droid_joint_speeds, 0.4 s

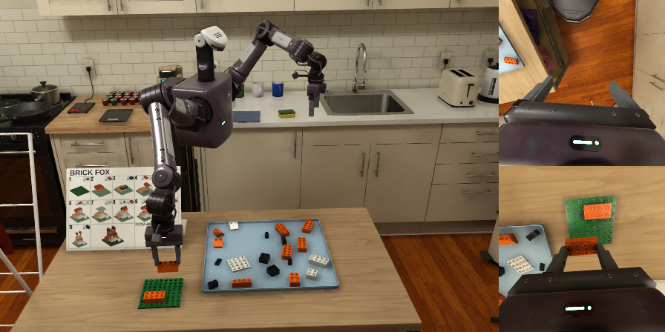R joints -3 125 -63 82 -25 42 -24, 206 -727 108, 0 0 -100, -93 -37 0, 56. L joints 147 15 -131 88 -74 55 150, 498 117 355, 0 0 -100, 0 100 0, 110. Torso joints 755. Base. Camera 813 -1708 993, -29 85 -44, 95 31 -2

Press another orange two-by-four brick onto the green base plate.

[-0.05, -0.25, -0.15, -0.36, 0.11, 0.07, -0.10, 0.58, 0.00, 0.00, 0.00, 0.00, 0.00, 0.00, 0.00, 0.00, 0.000, 0.000, 0.000, 0.000]
